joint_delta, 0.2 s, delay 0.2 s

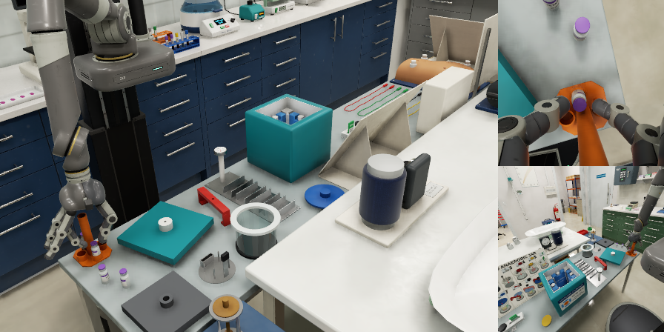R joints 43 54 4 113 -19 3 78, 460 -322 73, 16 -9 -98, -21 -98 5, 27, tips 0 -26 176, 30 111 168, 0 24 178, -30 110 168. Torso joints 918. Camera 1503 -564 868, -68 52 -52, 62 78 -4

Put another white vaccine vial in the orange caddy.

R508455526508504522488504t500498500i500511492m500502500r500513490
